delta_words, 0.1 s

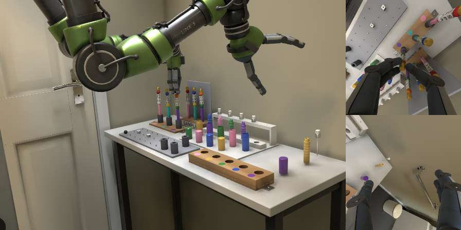R 266 116 926, 78 58 26, 61 -79 -5, 126, tips 0 -75 146, 12 74 147, -12 74 147. L -3 244 1438, 0 100 -1, 29 1 96, 8, tips 0 13 145, 12 -11 147, -12 -13 147. Base. Camera 416, -2 24 97, 100 7 0

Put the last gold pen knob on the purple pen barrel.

R right 1i500500500m500500500 L left 1 down 1 away 1 tipaway 1 ccw 35 open 4t500502500i500496500m500499500 B500500500
